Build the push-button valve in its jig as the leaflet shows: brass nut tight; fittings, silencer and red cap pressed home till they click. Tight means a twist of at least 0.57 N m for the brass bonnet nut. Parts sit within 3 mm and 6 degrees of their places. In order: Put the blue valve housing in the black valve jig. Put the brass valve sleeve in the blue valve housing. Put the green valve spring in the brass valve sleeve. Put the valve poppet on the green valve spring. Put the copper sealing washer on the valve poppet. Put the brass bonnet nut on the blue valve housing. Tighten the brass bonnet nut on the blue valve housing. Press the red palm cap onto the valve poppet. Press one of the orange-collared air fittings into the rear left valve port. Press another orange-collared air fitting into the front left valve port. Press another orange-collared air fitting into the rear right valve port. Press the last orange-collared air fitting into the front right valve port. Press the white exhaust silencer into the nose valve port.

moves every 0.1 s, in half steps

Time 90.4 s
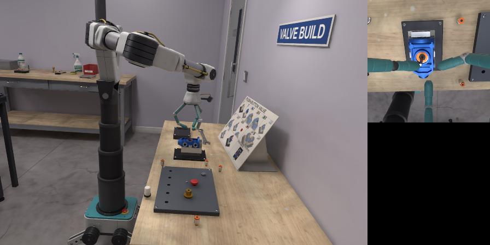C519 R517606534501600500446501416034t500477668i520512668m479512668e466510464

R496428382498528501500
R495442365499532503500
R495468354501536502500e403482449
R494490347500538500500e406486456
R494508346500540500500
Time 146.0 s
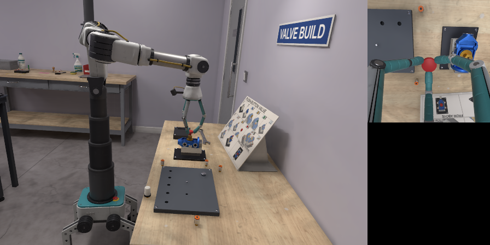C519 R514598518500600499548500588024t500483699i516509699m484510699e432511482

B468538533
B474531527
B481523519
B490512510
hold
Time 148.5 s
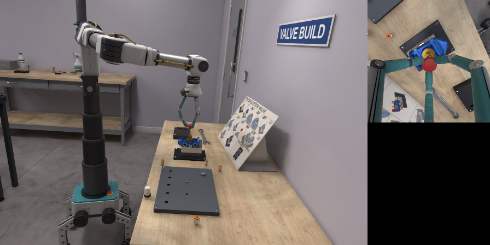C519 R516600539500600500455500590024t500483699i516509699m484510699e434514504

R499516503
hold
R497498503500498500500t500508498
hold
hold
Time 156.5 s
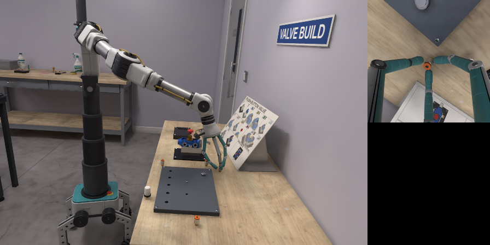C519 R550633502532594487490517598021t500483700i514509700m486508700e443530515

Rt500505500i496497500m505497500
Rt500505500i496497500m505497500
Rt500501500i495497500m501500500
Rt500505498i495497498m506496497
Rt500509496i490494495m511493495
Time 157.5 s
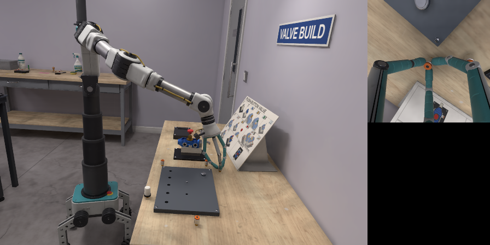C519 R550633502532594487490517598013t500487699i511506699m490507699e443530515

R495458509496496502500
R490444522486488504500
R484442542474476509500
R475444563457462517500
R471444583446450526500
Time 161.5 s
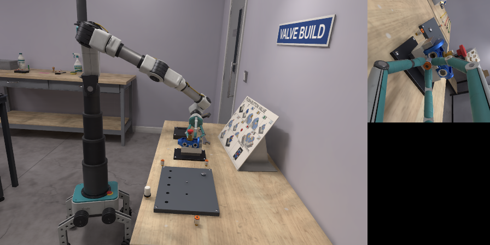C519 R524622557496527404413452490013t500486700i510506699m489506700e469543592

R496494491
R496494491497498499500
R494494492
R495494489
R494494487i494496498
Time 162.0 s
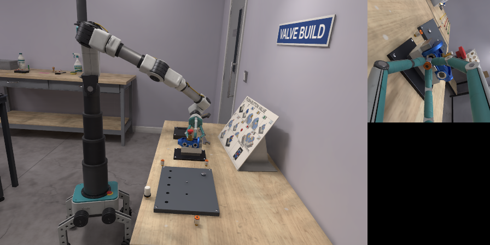C519 R524622554496526404413452490013t500486700i510506699m489506700e469542589

R496496486
R496496486
R496496486
R496496486
R494496487
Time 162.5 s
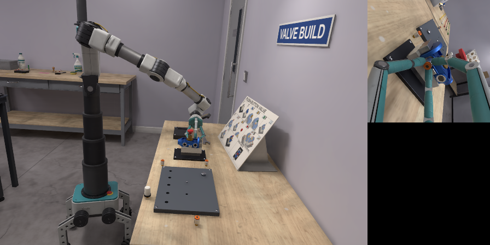C519 R524622552497526404413452490013t500486700i510506699m489506700e470541587

R494496487
R494496487t500507497i493495497m509494496
Rt500508497i492494497m510494496
Rt500509497i492494497m511493496
hold
hold
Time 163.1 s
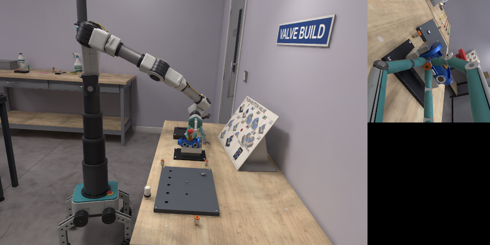C519 R524622551497527404413452490012t500487699i510506699m489506699e470541585

R497496499
R498496505t500507498i494496498m508495497
Rt500502499i498498499m503498499
Rt500499500i501500500m499500500
R497496503t500499500i501501500m499500500
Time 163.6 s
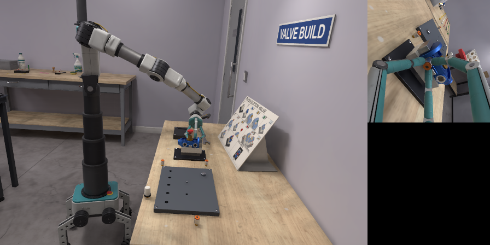C519 R524622551496526404413452490016t500485699i511506699m487507700e470541586

Rt500498500i502501500m499501500
Rt500498500i502501500m498501500
Rt500496500i503502500m497502500
Rt500498500i503502500
Rt500498500i503502500m498501500
Rm499501500
hold
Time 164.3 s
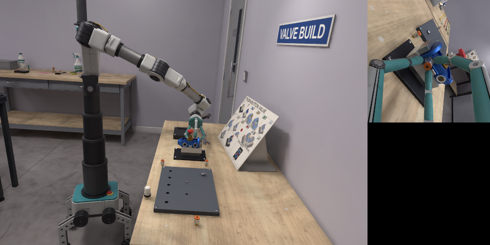C519 R524622551496526404413452490025t500481699i516509699m484509700e470541587

Ri501500500
R496496506
R496492521
R497482538502502499500t500498500i502501500m498501500
R491456534511506495500
R482424514521510489500
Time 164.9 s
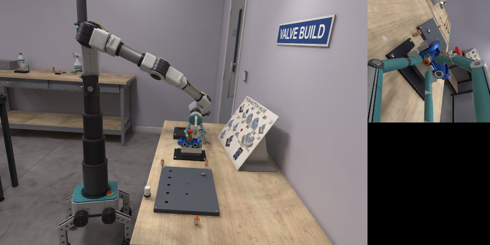C519 R523618556495529405412454490029t500479699i518510699m482510700e470539588

R473388477533518481500e533370350
R463368444544526476500e515342314
R450374415556538473500e481342288
R437400397566548471500e442370272
R432450386572556471500e408426274
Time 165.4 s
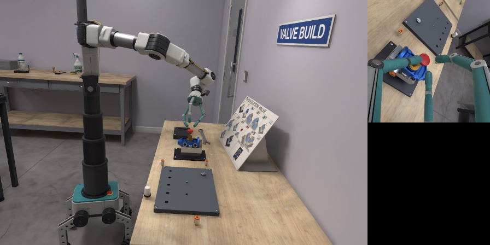C519 R515599544485562423404473497030t500479699i518510699m482510700e471510550

R433498381577564471500e380468286
R434534378576568475500e368502313
R435550378576570480500e360520339
R434558374574572485500
R430562369570574491500
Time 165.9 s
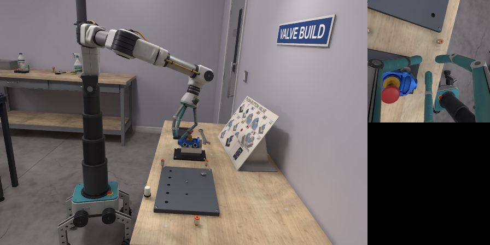C519 R500609522472593478407480532030t500479699i518510699m482510700e445508511

R430566369564568496500
R434570380556560497500
R447564414539542498500
R462556449523526499500
R477536482
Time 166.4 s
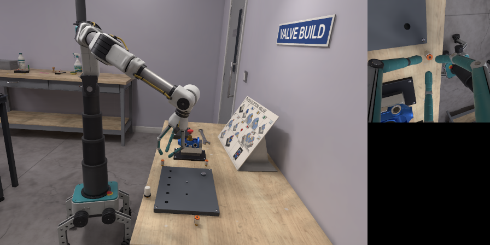C519 R489623505471594518422466553030t500479699i518510699m482510700e429514501

R488518497504506498500
hold
R495498502
hold
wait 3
R497496503
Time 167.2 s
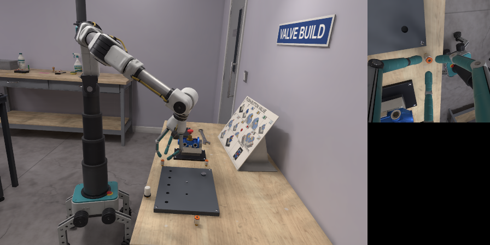C519 R489625505472594519423466554030t500479699i518510699m482510700e428515500

hold
hold
R492514508
R488532512500498500500
R485544515
R484542514
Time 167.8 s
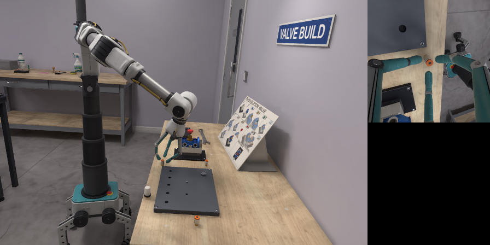C519 R487630507472594519422466553030t500479699i518510699m482510700e429516501

R489528509
hold
hold
Rt500502500i498499500m503499500
Rt500505500i496498500m505497500
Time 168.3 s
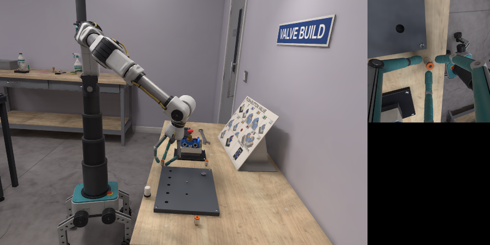C519 R487633507472594519422466553027t500480699i517510699m483510700e430517502

hold
Rt500505500i496498500m505497500
Rt500505500i496498500m505497500
Rt500505500m505497500
Rt500501500i496498500m501500500
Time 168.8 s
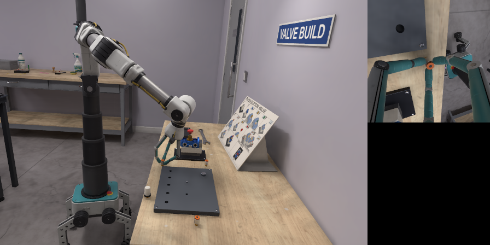C519 R487633507472594519422466553015t500487700i513508700m489506700e430517502

Rt500503498i495497498m506497497
Rt500507497i490494496m511494495
Ri492495497m510494496
Rt500505499i493497498m507496498
hold
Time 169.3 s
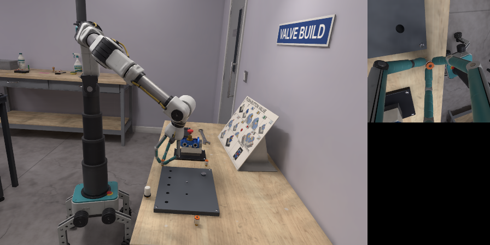C519 R487633507472594519422466553013t500487699i512507699m490506699e430517502

hold
R497480503i493496497
R497462508496502502500
R503446521487506501500
R509440540472512501500
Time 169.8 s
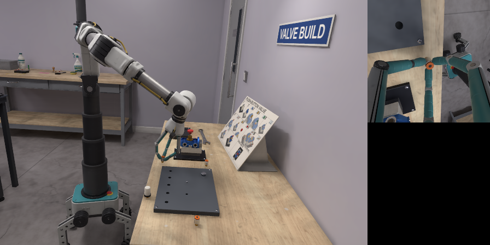C519 R487628509472595516424468556013t500487699i512507699m490506700e428515500

R518436566454520500500t500506498i492496497m509496496
R528436588436528498500i491495497m510495496
R534438603425534494500t500507498m511495496
R538444608418538488500i490494496m510495496e593490562
R538450608415538480500e610494583
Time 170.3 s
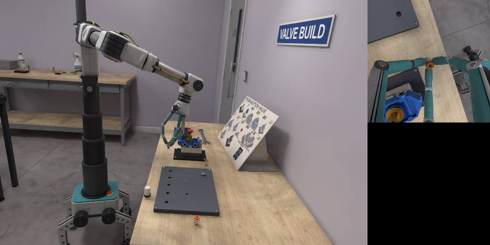C519 R493616524474594477437502578012t500488699i512507699m490506699e436511505

R538456606414536474500e622496604
R535462605414534468500e624508623
R535466605416532463500
R535474605418528457500
R533486606421524454500e606530683
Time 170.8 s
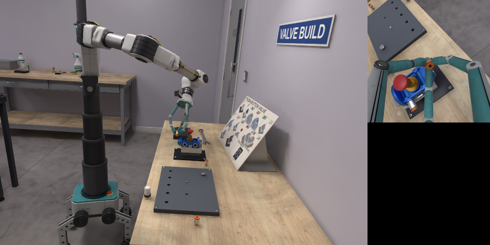C519 R502608542483571431463560571012t500488699i512506699m490506699e461513530

R535512609422520451500e594548710
R537542610425514448500
R536572598432508449500
R531588576442504453500
R517574534461500467500
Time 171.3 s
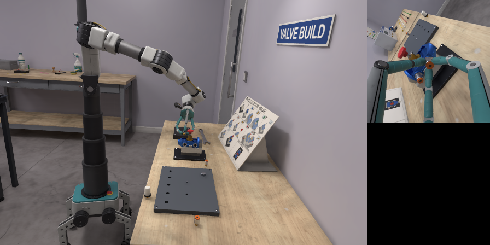C519 R511617560493533406496594534012t500488699i512507699m490506699e474529573

R507552495478498479500
R501526478
hold
hold
hold
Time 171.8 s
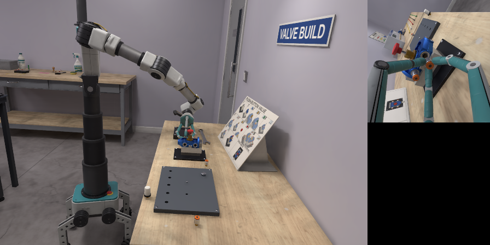C519 R512622557496527404501596527012t500488699i512507699m490506699e472537581

hold
hold
R496496500i489495496
R497496497502500499500
R497496493
R498496490
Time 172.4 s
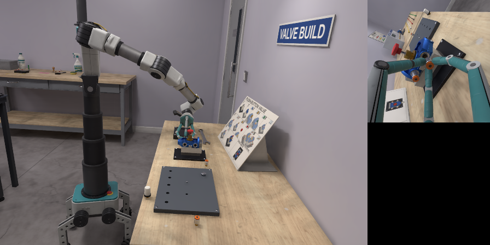C519 R511622556497528404501596528012t500488699i512507699m490506699e472537580

R498496490503500501500
R498494490
R497494488
R496496486
R496496486
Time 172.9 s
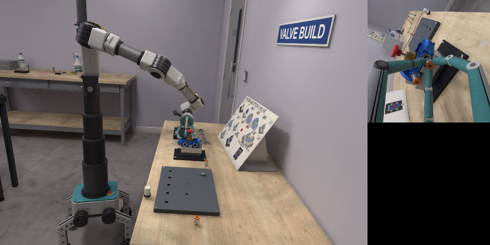C519 R511622554496529404501596529012t500488699i512507699m490506699e472536577

R496496486
R496496486
R496498486
R498498486
R498498486
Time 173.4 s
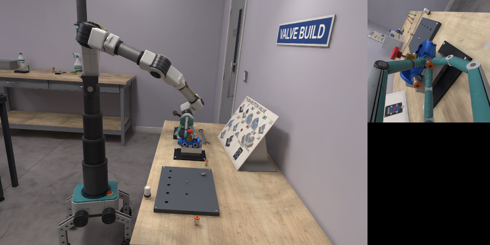C519 R511622551496529404501596529012t500488699i512507699m490506699e472535575

R498498486
hold
R497498499m509494497
hold
hold
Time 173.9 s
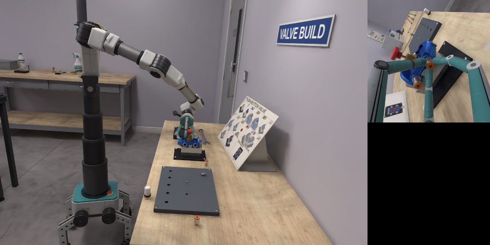C519 R511622551496529404501596529012t500488699i512507699m490506699e472535575

hold
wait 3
R498500501
R499500503t500505499i492495497m507496498
Rt500502499i497498499m502499499
Rt500500499i500501500m500501500
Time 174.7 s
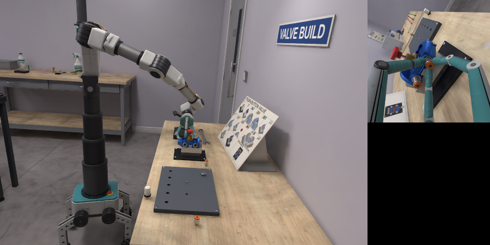C519 R511622551496529404501596529014t500487699i513507699m490506699e472535575

Rt500499500i501501500m499501500
Rt500499500i501502500m498501500
Rt500498500i502502500m497502500
Rt500497500i503502500m496502500
Rt500497500i502501500
Rm497502500
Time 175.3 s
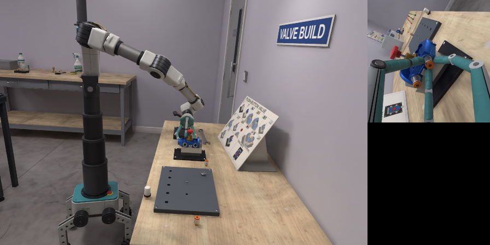C519 R512622551496529404501596529023t500482699i516510699m485509699e472536575

Rt500499500
Rt500499500
hold
R498496505
R497494519
R497488534
R499472546
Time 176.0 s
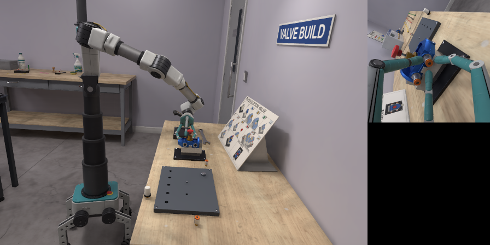C519 R512622554496529404501596529025t500481699i516510699m484510699e472536577

R499452548
R499422538
R498398520e521420482
R497384508e523398483
R495386502e520392491
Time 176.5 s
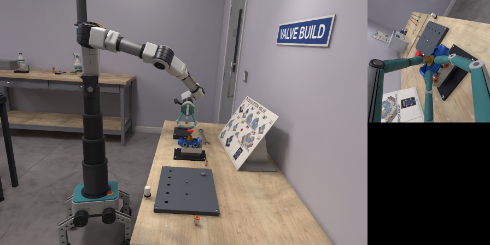C519 R512604560497530405501595530025t500481699i516510699m484510699e475524576

R496404502e513412494
R496428502e507436497
R496456502e504466498
Re502482504
hold
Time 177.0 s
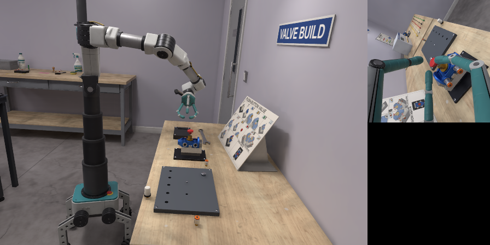C519 R512593560497529405501596529025t500481699i516510699m484510699e477510575

hold
hold
hold
B503498498
B511492490
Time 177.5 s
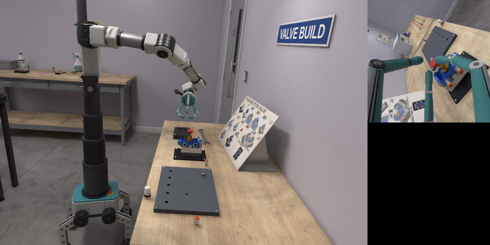C519 R512593559496529404501596529025t500481699i516510699m484510699e478510575

B521483479
B531473470
B538466463
B543462458
B545462456
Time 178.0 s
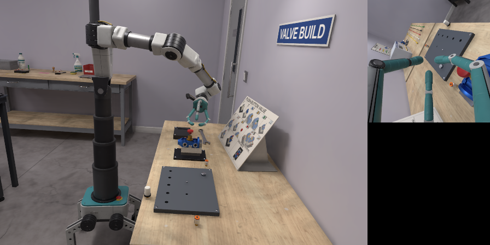C519 R524593528483529406505596529025t500481699i516510699m484510699e490510551

B544464458
B539468463
B531475470
B521483478
B511492489
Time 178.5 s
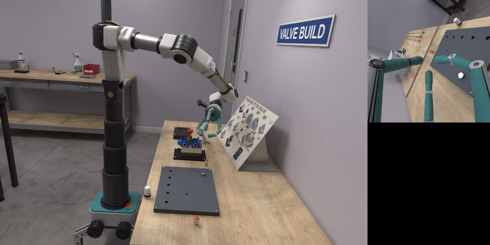C519 R531594499472530409508595529025t500481699i516510699m484510699e501510525

hold
R496492511
hold
hold
hold
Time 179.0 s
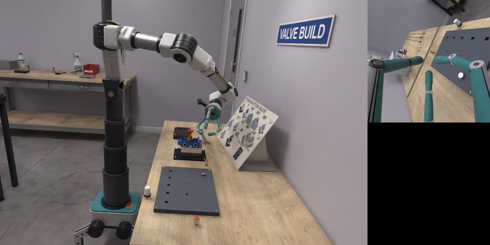C519 R531593501473529408508596528025t500481699i516510699m484510699e502510525

hold
hold
hold
hold
hold
R494502481507498495500t500497500i502501500m498501500
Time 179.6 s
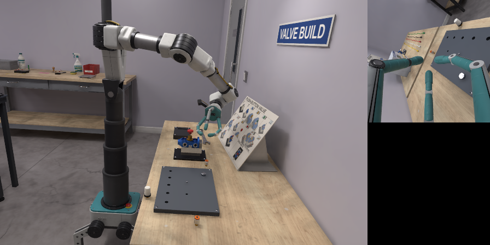C519 R531593500473529408508596528025t500481699i516510699m484510699e501510524

R489508455512498488500
R482516414523496479500
R475524384534496472500
R469530361544494466500
R468534346549494461500
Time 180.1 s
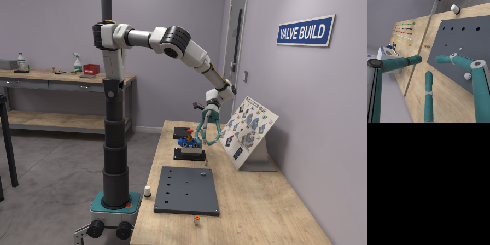C519 R528598483480548414520587544030t500478699i518511699m482511699e491503502

R465536341553496457500
R466538338556498458500
R466538338557500460500e291516351
R465538336557500462500
R464538332554500463500
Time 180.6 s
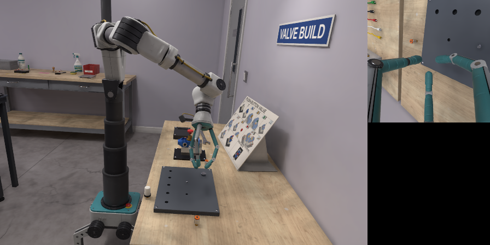C519 R523610451499580440540555573030t500478699i518511699m482511699e453501469

R466540332551500467500
R469542339545502469500
R474544352539502474500
R486544384526502480500
R496540421514500487500
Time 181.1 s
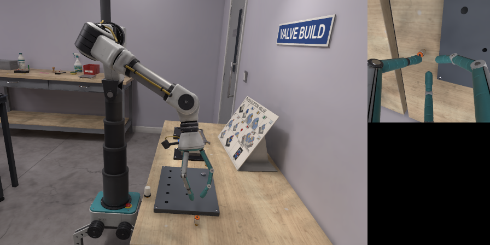C519 R519621421515594468549521585030t500478699i518511699m482511699e431507462

R500526461
R501512487
hold
hold
hold
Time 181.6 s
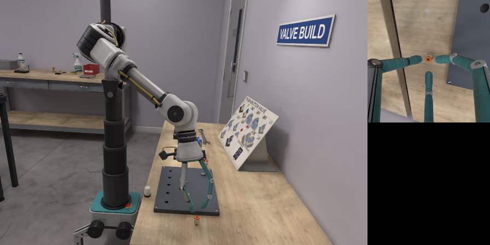C519 R519624416518594471549517585030t500478699i518511699m482511699e433509462

hold
R500516500
R502534495
R505544491
R505542491
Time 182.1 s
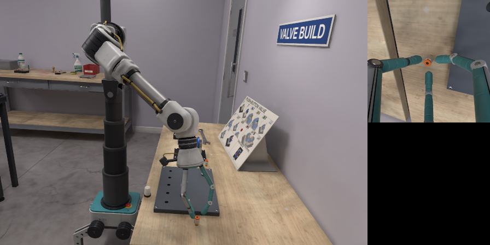C519 R520630414518594471549517585030t500478699i518511699m482511699e436511463

R502526495
R499512498
hold
Rt500502500i498498500m502499500
Rt500504500i496497500m504497500
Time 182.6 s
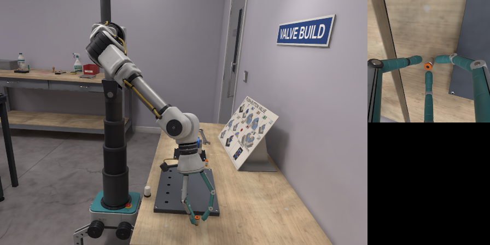C519 R521633413518594471549517585028t500480699i517510699m483510699e439513464

hold
Rt500504500i496498500m504497500
Rt500504500i496498500m504498500
Rt500504500i496498500m504498500
Rt500504500i496498500m504498500
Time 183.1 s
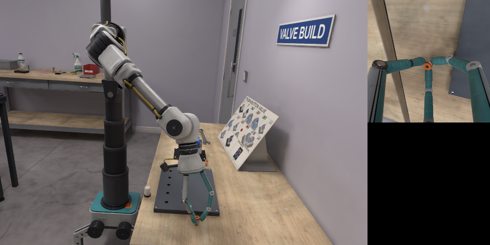C519 R521633413518594471549517585016t500486699i512507700m488507700e439513464

Rt500500501i501500500m501500500
Rt500503499i495497498m506497498
Rt500507497i489494495m511494495
Rt500508497
hold
